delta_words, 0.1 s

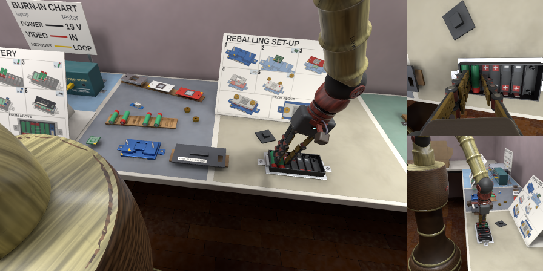R 259 531 471, -24 97 3, 96 24 -11, 29. Base. Camera 569, 1 69 73, 100 -2 0

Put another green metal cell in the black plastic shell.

R left 1 down 1 tipaway 0 open 1 B500500500
